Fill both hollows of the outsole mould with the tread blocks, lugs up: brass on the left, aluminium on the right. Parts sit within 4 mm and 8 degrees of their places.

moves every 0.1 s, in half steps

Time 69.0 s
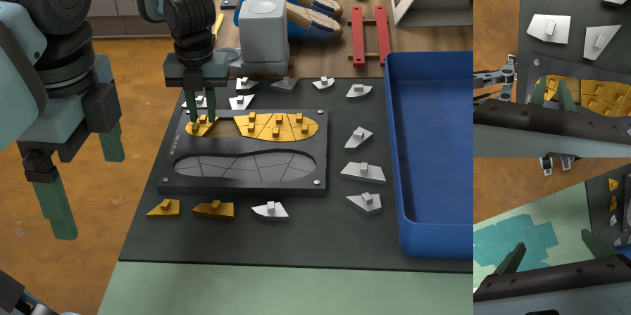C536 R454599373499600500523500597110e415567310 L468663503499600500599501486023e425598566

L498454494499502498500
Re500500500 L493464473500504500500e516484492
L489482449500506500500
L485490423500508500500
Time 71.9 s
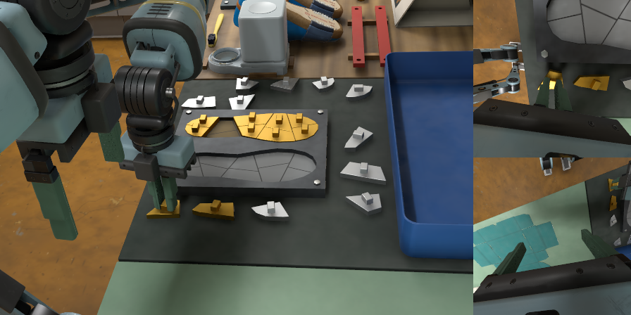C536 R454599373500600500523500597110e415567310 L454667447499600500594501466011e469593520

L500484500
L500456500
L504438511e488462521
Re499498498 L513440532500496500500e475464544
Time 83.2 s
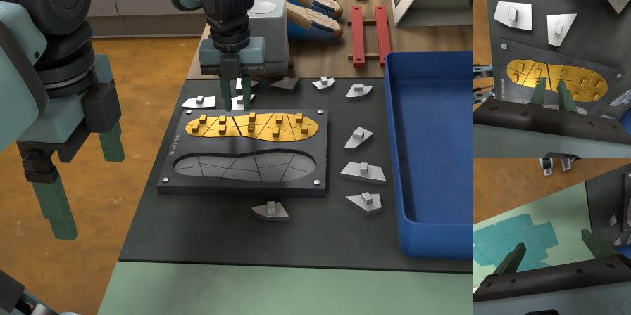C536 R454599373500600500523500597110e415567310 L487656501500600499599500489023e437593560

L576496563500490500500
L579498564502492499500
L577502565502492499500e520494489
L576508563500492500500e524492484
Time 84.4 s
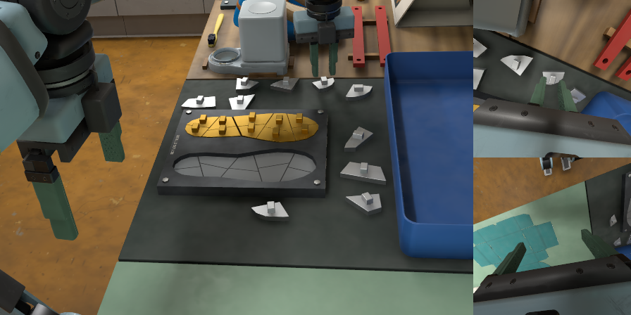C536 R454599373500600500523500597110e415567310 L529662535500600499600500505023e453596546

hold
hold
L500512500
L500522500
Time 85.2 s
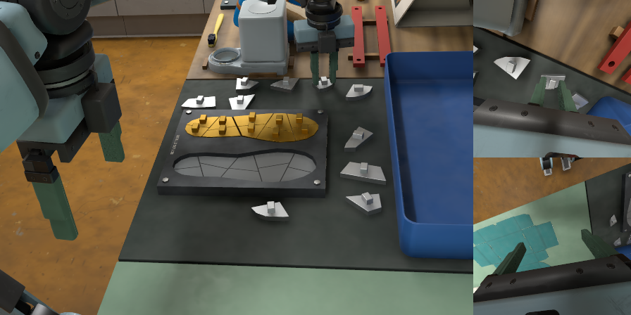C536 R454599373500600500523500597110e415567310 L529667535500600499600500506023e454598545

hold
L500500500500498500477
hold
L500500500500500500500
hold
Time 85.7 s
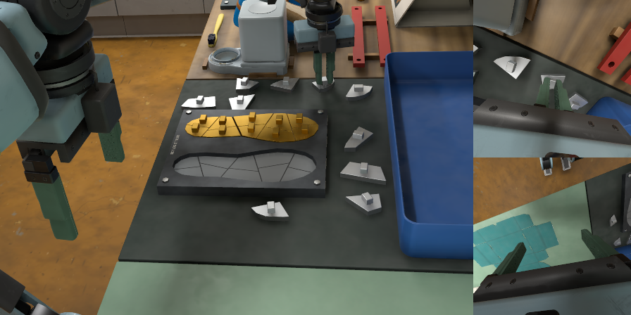C536 R454599373500600500523500597110e415567310 L529667535500600499600500506011e454598545

L500486500e500488500
L500458500e497478503
L490440491500488500500e489474512
L473442475500466500500e480474522
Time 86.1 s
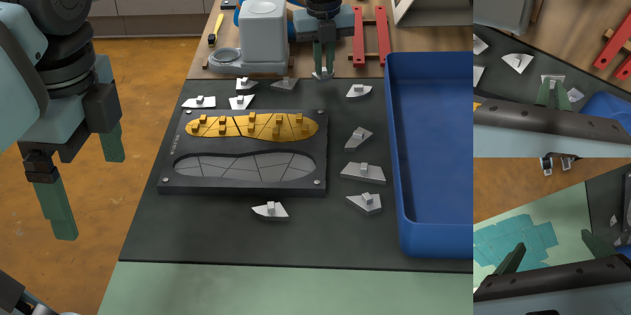C536 R454599373499600500523500597110e415567310 L528659534500600500600500510011e453594546

L458456461500446500500
L447478450500432500500
L439494444500422500500
L439494443498420501500
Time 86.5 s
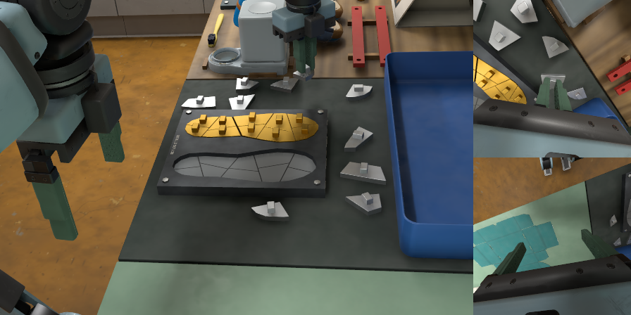C536 R454599373499600500523500597110e415567310 L517653524501600500584499555011e445592553

L437494443498420501500
Re501500502 L436496441500418500500e478494516
L435498439500416500500e483492512
L435498439498416501500e488496508
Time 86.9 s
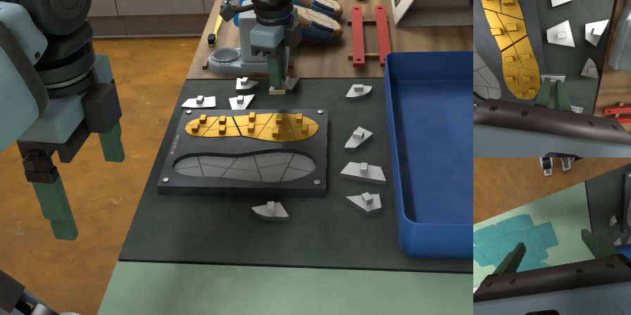C536 R454599373499600500523500597110e415567310 L503652511501600501537499593011e441591557

L436500441498416501500
L436502441498416501500
L436502441498418501500
L436502441498418501500
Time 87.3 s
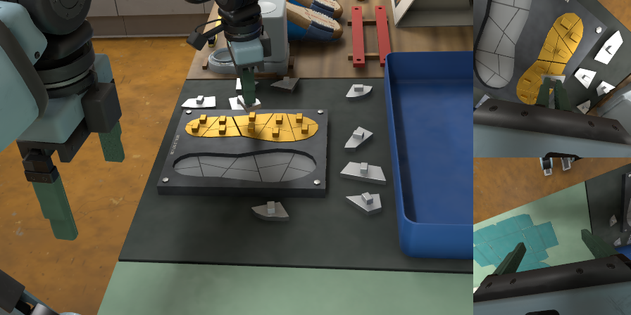C536 R454599373499600500523500597110e415567310 L489652499501600500476500597011e439591558

L438502441498418501500e509494490
L439504443498420501500e515492487
L439504443498420501500e518490484
L439506444499420503500
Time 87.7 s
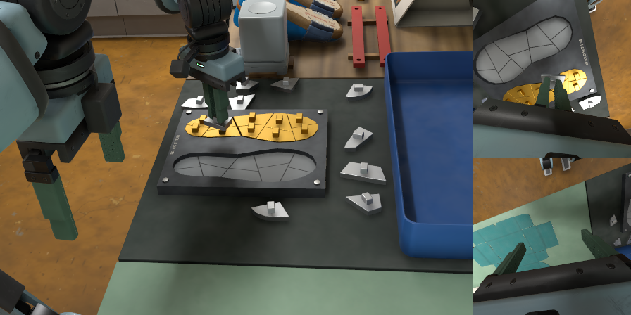C536 R454599373499600500523500597110e415567310 L475653486500600500425500566011e442590556

L441506444500422500500
L447506450500430500500
L454508458498442501500
L473518475498464501500
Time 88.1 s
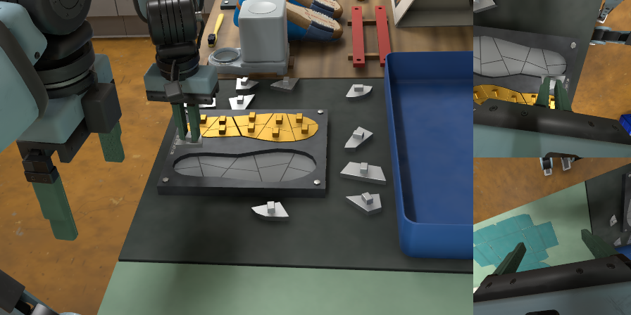C536 R454599373499600500523500597110e415567310 L463655475500600500402500521011e448589551

L490532491500486500500
L499526498e505506496
L501510502e500500500
Le498498501
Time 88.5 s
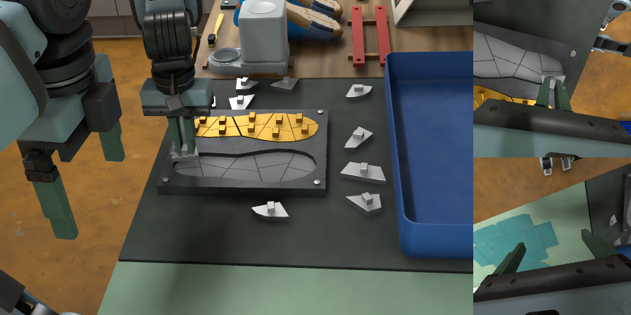C536 R454599373500600500523500597110e415567310 L462659474500600500401500514011e449590549

L500500500
hold
L502502499
L502506499
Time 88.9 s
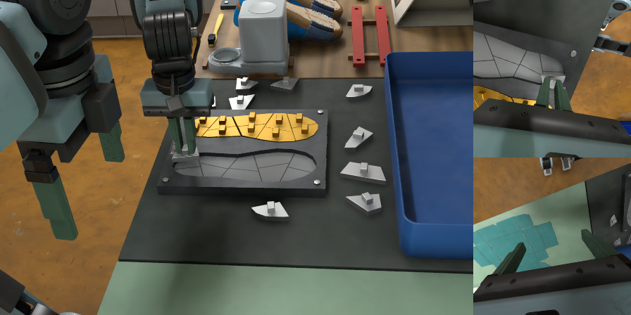C536 R454599373500600500523500597110e415567310 L462660474500600500401500515011e449590549

L500510500
L500512500
L499512503
L499510503
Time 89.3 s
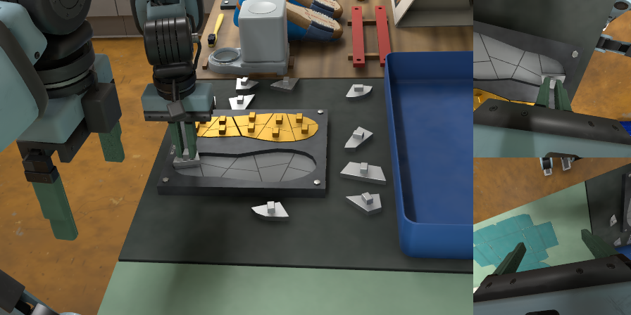C536 R454599373500600500523500597110e415567310 L462662474500600500401500515011e449591549

L497508503
L499506503
L501506502
L500504500
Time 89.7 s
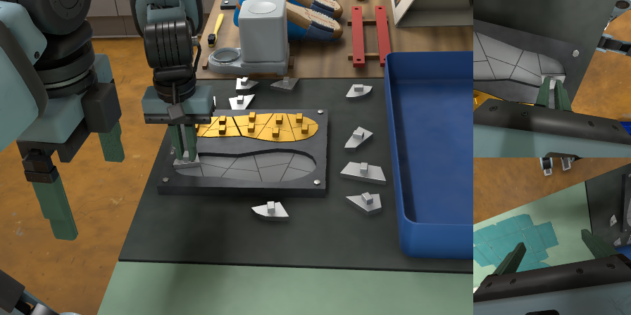C536 R454599373500600500523500597110e415567310 L462664475500600500401500515011e449592549

hold
hold
L500500500500500500512
hold
hold
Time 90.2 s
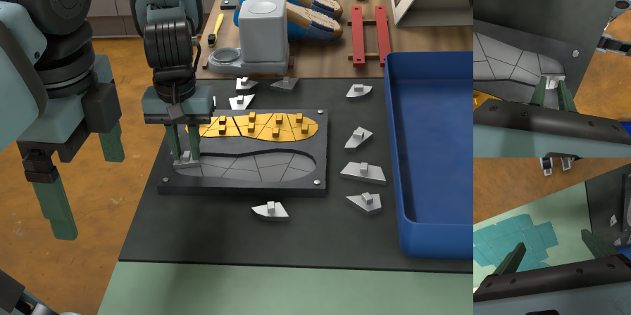C536 R454599373499600500523500597110e415567310 L462664475500600500401500515023e449592549

hold
L500490500
L500466500
L505456496500510500500
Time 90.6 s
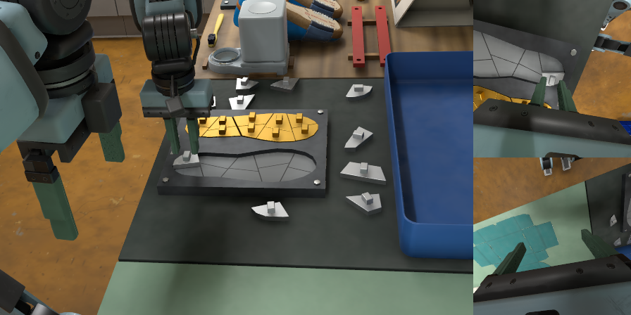C536 R454599373499600500523500597110e415567310 L462659475500600500401500515023e449591550

L513470487500530500500e508480491
L522488478500556500500e520484478
L533494468500580500500e530488465
L538494462500592500500e534488457
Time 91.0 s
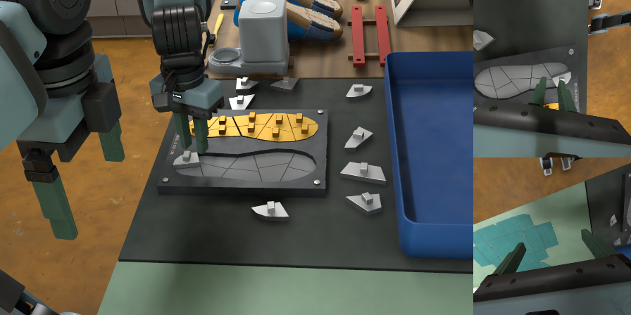C536 R454599373499600500523500597110e415567310 L467656469500600500419500559023e453588545

L540496461500598500500
L540496461500600500500
L540500461500598500500
L540502461500598500500e527498461
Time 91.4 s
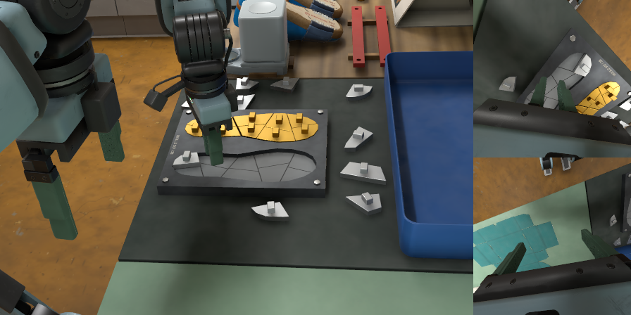C536 R454599373500600500523500597110e415567311 L476656461499600500480500598023e460587536

L540504461499600498500e526496458
L540506461499600498500e524498458
L540510461500598500500
L540510463500598500500
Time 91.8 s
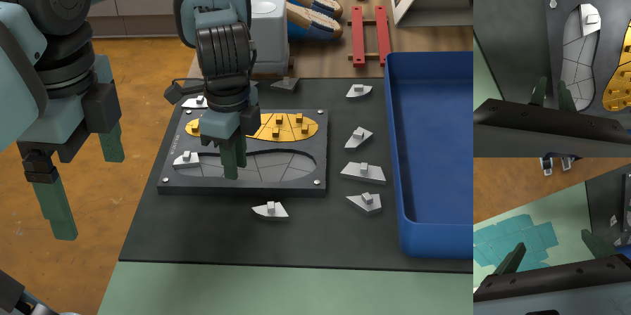C536 R454599373499600500523500597110e415567310 L485657452500600500552501586023e465587527

L540512461500600500500
L538516462500600500500e520506453
L538518462500600500500
L537516465499590498500
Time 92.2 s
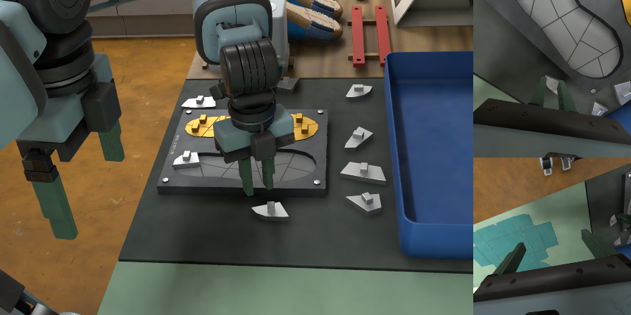C536 R454599373500600500523500597110e415566310 L493660444499600500596501528023e470590517

L528516471500572500500
L519510481500550500500
L508506493499524498500
L502500499499506498500
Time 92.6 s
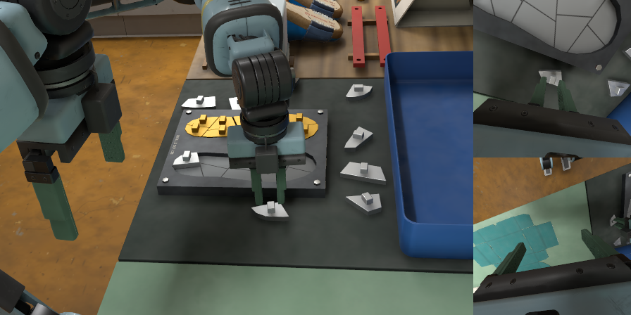C536 R454599373499600500523500597110e415567310 L497662440500600500600500498023e471593512

hold
hold
L502512499
L502522499500498500500
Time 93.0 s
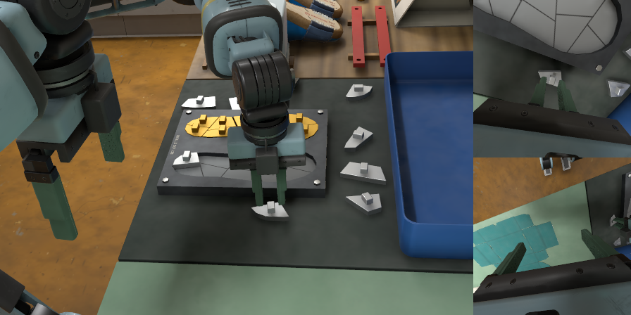C536 R454599373500600500523500597110e415567310 L497664440500600500600500498023e471593512

L500522500
L500516500
L500510500
hold
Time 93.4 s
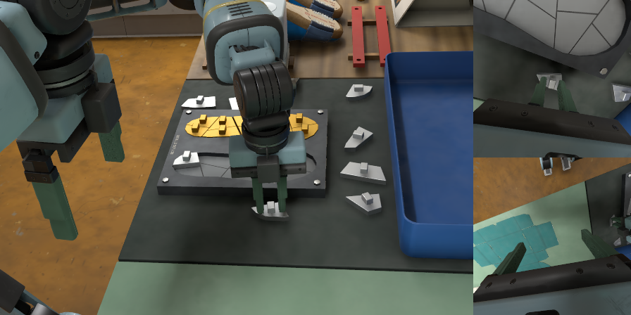C536 R454599373500600500523500597110e415567310 L497667440500600500600500499023e472595511

hold
hold
L500500500500500500477
hold
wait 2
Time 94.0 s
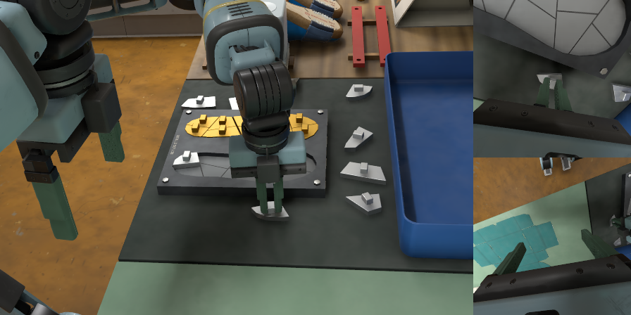C536 R454599373500600500523500597110e415567310 L497667440500600500600500499011e472595511

L500484500e499484503
L500456500
L490438508
L473438520500504500500
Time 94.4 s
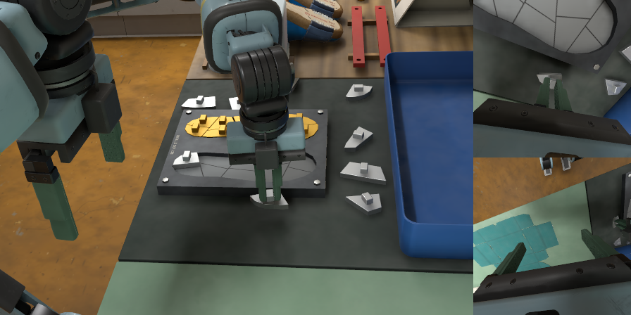C536 R454599373499600500523500597110e415567310 L496659441500600500600500499011e471590513

L455454536500506500500
L439474550500506500500e477482563
L429490558501508502500e468488568
L425498559501508502500e466496568
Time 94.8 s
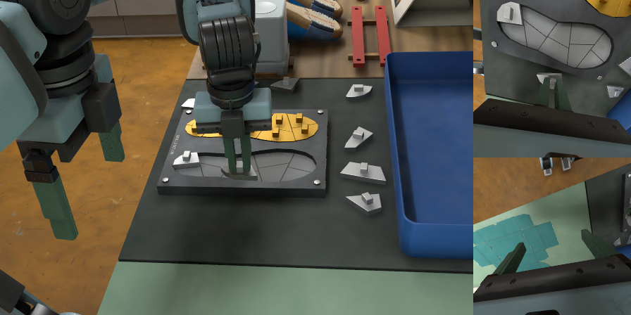C536 R454599373500600500523500597110e415567310 L484652451500600500600500494011e466586526

L425504559501508502500e465504565
L425510561501508502500e460508568
L434512554500508500500e462512557
L446512541500506500500e468512544
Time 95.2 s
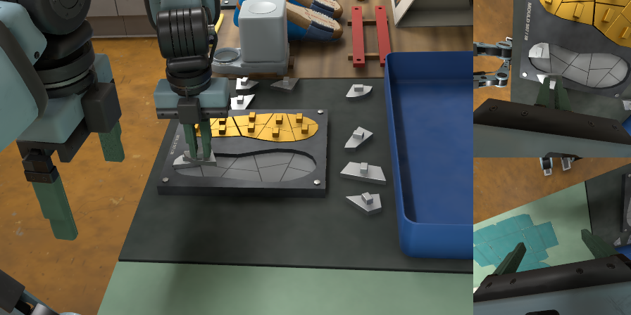C536 R454599373500600500523500597110e415567310 L468654464500600499599500488011e457588540

L465518527501504502500e481512525
L485530511e492512507
L497530503
hold
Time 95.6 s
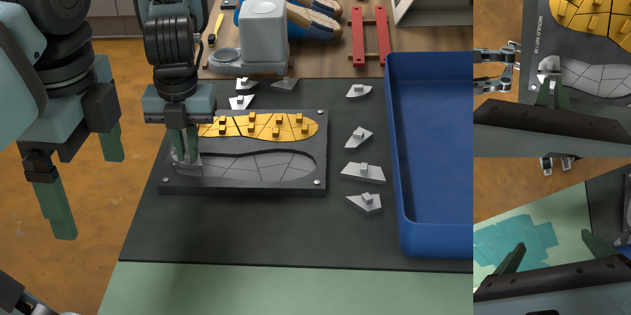C536 R454599373500600500523500597110e415567310 L464659467500600500599500486011e455591543

L500504500
hold
hold
L502502499
L502506499
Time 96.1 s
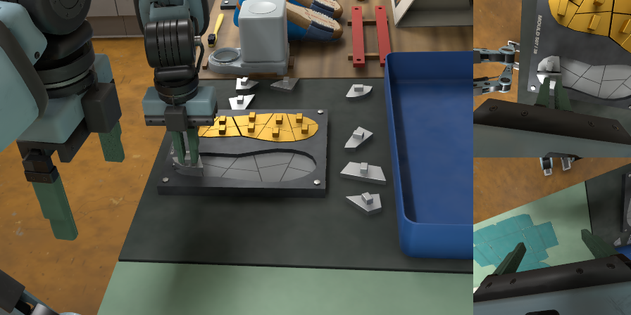C536 R454599373500600500523500597110e415567310 L464660467500600500599500486011e455591543

L500508500
L500510500
L500510500
L497510499
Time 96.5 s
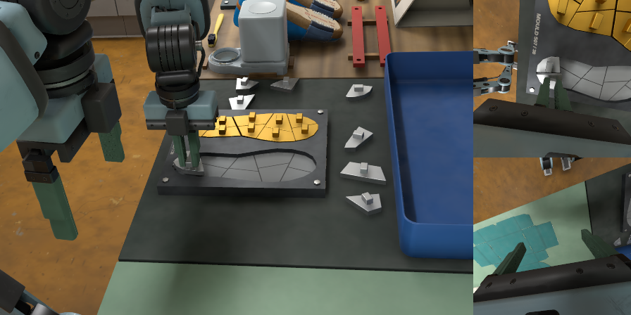C536 R454599373500600500523500597110e415567310 L464662467500600500599500486011e455592543

L496510499
L496508501
L498506501
L500504500
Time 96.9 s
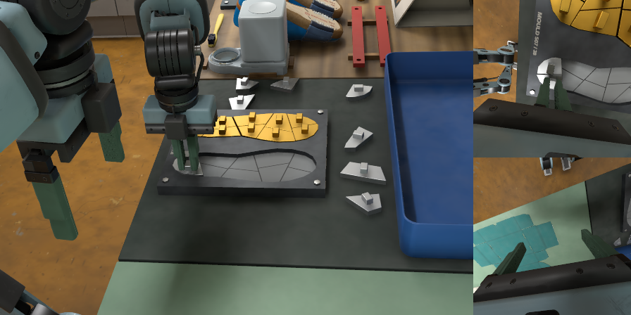C536 R454599373500600500523500597110e415567310 L463664467500600500599500486011e455593543

hold
hold
L500500500500500500512
hold
